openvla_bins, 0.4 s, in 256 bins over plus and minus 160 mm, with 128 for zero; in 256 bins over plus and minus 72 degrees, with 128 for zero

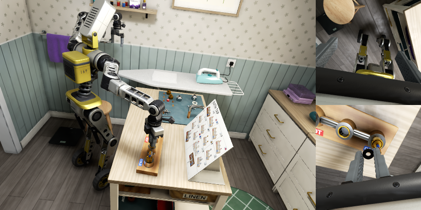R -29 187 1002, -11 84 54, 45 52 -73, 20. L -340 -517 1673, -11 84 53, 73 43 -53, 110. Base. Camera 852, 11 -84 -53

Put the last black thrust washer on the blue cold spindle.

117 142 112 128 128 128 37 128 128 128 128 128 128 255 128 128 128
